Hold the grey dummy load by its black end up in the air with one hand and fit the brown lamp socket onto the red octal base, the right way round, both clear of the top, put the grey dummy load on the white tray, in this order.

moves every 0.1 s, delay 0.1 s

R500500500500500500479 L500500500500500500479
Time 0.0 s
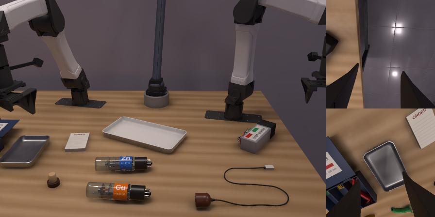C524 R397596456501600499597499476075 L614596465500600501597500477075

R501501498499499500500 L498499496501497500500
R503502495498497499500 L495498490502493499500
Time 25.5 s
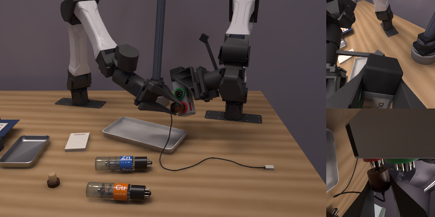C524 R512593455579532447549415521031 L508582485417541538553537576049

R500499505502502500500
R501498503501502499500
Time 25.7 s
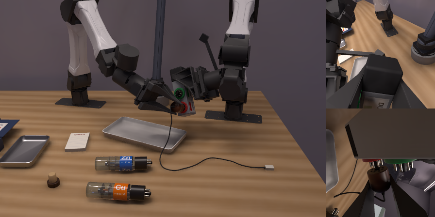C524 R512592456579532447549415521031 L508582485417541538553537576049

R501498502
hold
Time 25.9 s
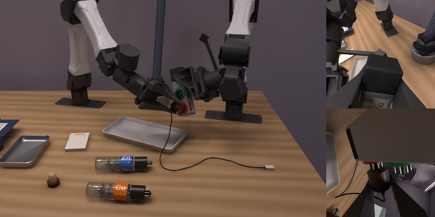C524 R513593456578533447549415520031 L508582485417541538553537577049

R501497501
R502497501
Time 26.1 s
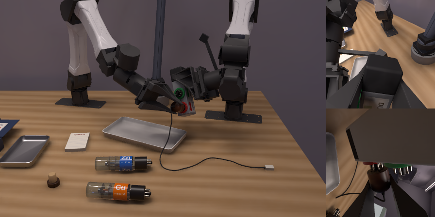C524 R513593457578533447549415520031 L508582485417541538553536577049

hold
hold
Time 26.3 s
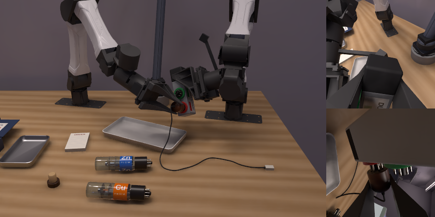C524 R513593457578533447549415520031 L508582485417541538553536577049

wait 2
R503502505502499500500 L498494499499500504500
R504508511504497500500 L498495498497500505500
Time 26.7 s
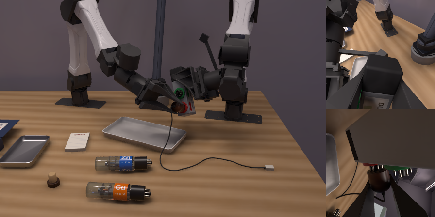C524 R513593457578533447549415520031 L508582485417541538553536577049

R506512517506495501500 L497494496494500507500
R506515522507493502500 L496492494492500510500
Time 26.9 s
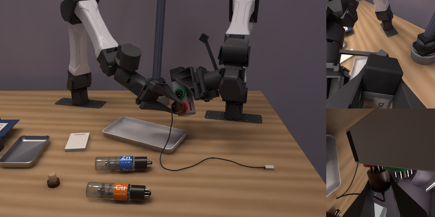C524 R513593458578533447549415519031 L508582485417541538553536577049

R505517525508491502500 L495491491489500512500
R504518528509490503500 L494489489487500514500
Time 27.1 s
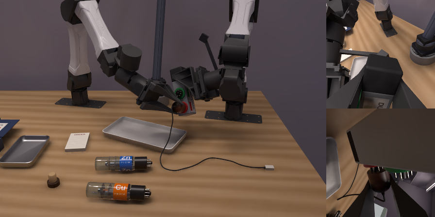C524 R514594459579533448549415519031 L508582485417541538553535577049

R504518527 L494489489486501515500
hold
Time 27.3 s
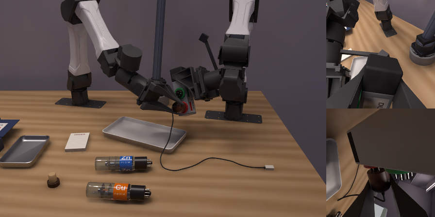C524 R514594459579533448549415519031 L508582485417541538553535577049

hold
L494489489
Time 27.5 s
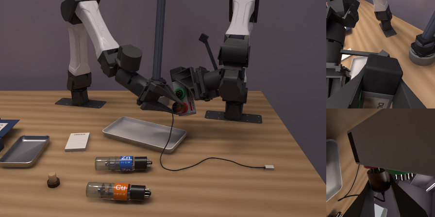C524 R514594459579533448549415519031 L508582485417541539553535577049

R503517526510490504500 L493488488484500516500
R502524536514485506500 L492483484479501521500
R502532550518480508500 L490478479473501526500
R501537564523474510500 L488473475467501532500
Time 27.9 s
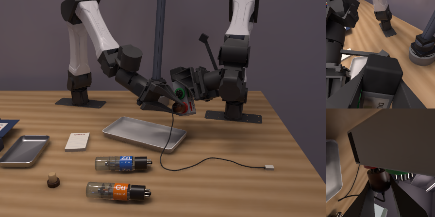C524 R514594460579534449549415519031 L508582485417541538553535577049

R500541578528469510500 L486469472461502538500
R498543585533467510500 L485465469455503542500
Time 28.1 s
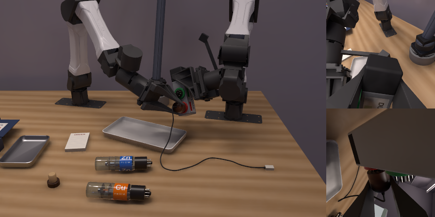C524 R515595460580534450549415519031 L508582484417541538553536577049

R497543589537465509500 L485462467450504547500
R497540587533466510500 L485461466449504548500
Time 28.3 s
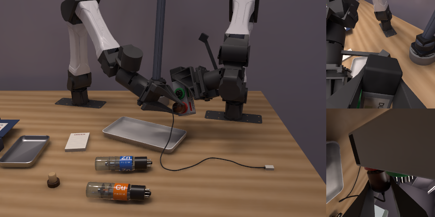C524 R515596462580536452549415518031 L508582484417541537553538576050

R497538585528466511500 L486460467
R499537585525468510500 L486460469451505547500
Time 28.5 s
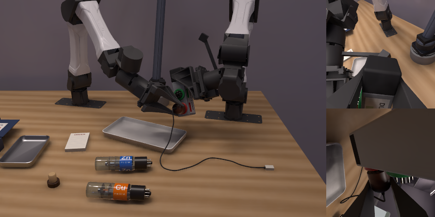C524 R515597462580538454549415517031 L508582483416541536552540576050

R500537585523471509500 L487460469
R500539585524473508500
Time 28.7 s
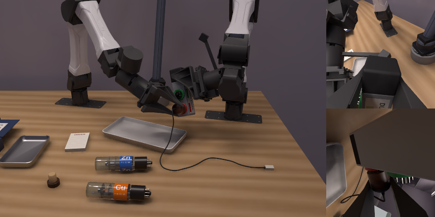C524 R515597462580538454550415517031 L508581483416541536552540575050

R500541584526473507500
R500541585528469508500
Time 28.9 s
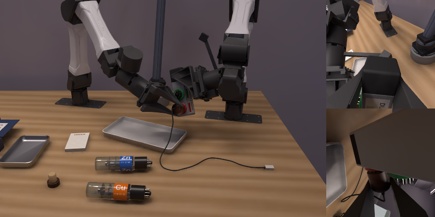C524 R515597463579537451550415517031 L508581483416541537553540575050

R499540586529464510500
hold
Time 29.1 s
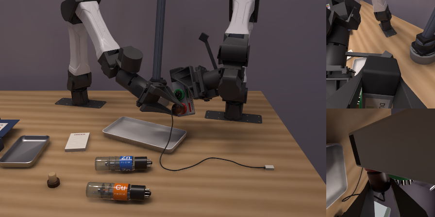C524 R515597463579536450549414516031 L508581483416541537553540575051

R499539587529462511500
R498539588
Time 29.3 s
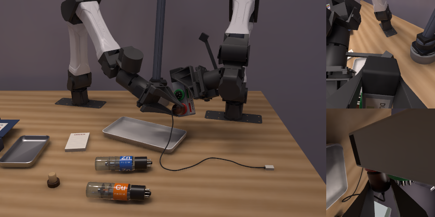C524 R515597462579537450549414515031 L508581483416541537552540575051

L486462470
hold
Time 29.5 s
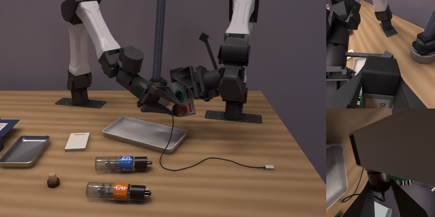C524 R515597462579537451550414515031 L508581483416541537552540575051

hold
R499537595535462507500 L485461465449504547500
R500535601542461505500 L485460461446504547500
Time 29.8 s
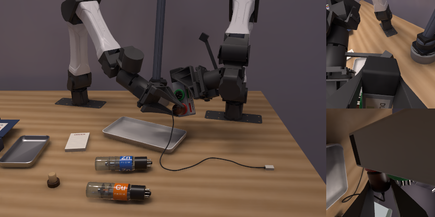C524 R515597462579537451550414515031 L508581483416541537552540575051

R500534603541459506500 L485459461445504547500
R500533604538459508500
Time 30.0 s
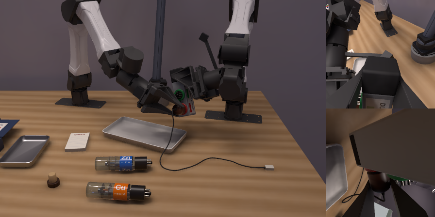C524 R516597462580538453549414513031 L508581482416541536552540575051

R501533605534461508500
R502533606532464507500
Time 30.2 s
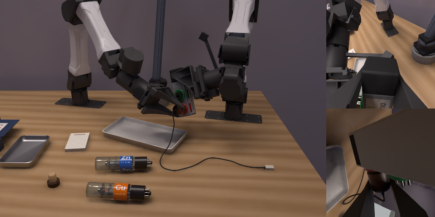C524 R516597462580539454549414512031 L508581482416541535551540576052

R501534606535465505500
R500500499500500500500 L500500499500500500500
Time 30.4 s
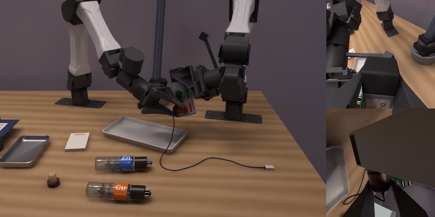C524 R516598464580539453549413511031 L508581482416541536552538577052

hold
hold
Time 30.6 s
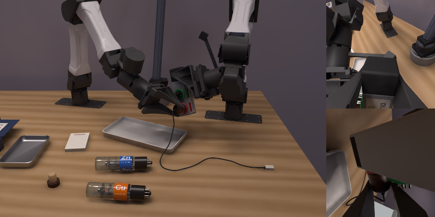C524 R516598463579539452549413509030 L508580483416541536552538576052

hold
hold
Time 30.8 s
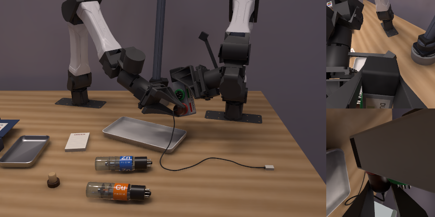C524 R515597461578538450549414511030 L508581483417542537553535577051

R503501505505495499500 L498496499500499502500
R503500501506496497500 L498494501504498502500
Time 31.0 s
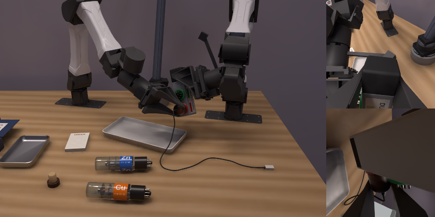C524 R515597460577538449549414511030 L508581483418542538553534578050

R502498495505498497500 L499495504507498500500
R500496491503502497500 L501496507510499498500
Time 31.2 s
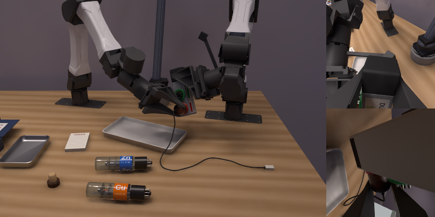C524 R515597460579538451548413510030 L508581483418543538553532578050

R499495490 L502496508508500498500
L502496507505501499500
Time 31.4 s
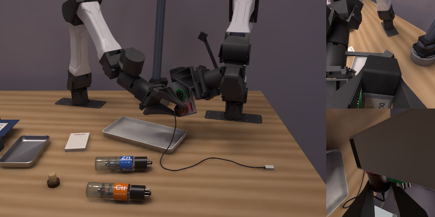C524 R515597459579538452548413510030 L508581484418542538552529580050

R501499501504500498500 L500495502498501503500
R503503511506497499500 L498494497492501508500
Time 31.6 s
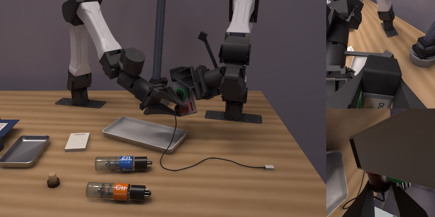C524 R515596459579538453548413510030 L508581484418542539552528580049

R503504513507496499500 L497494496491501509500
L497494495
